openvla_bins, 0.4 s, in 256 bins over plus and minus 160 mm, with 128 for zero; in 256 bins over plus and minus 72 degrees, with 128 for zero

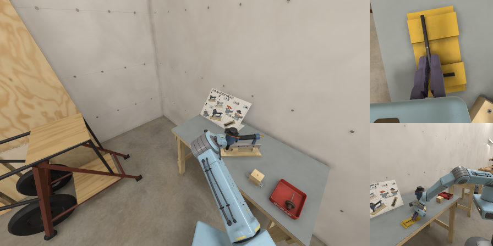R 164 167 989, -33 23 91, 76 -51 41, 5. Camera 1582, 0 -78 -63

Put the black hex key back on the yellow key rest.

128 134 133 128 128 128 0
